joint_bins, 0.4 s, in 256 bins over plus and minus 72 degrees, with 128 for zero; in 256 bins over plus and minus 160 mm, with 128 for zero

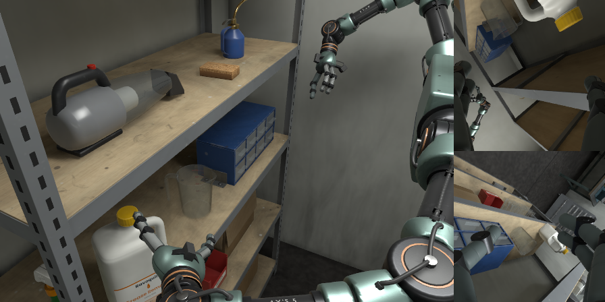R joints -22 139 108 5 59 35, 445 -238 1268, -6 69 -73, -61 55 57, 68, tips 0 -43 146, 12 42 147, -12 42 147. L joints 1 81 60 -21 79 -34, 508 564 1256, 63 -74 -23, 73 45 52, 126, tips 0 75 145, 12 -74 147, -12 -74 147. Torso joints 840. Camera 188 951 1741, 40 -75 -52, -88 -47 0

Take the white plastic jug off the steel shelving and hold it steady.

117 118 129 147 116 143 139 128 128 128 128 128 128 128 128 128 133 107 120 130 115 137 255 128 128 128 128 128 128 128 128 128 128
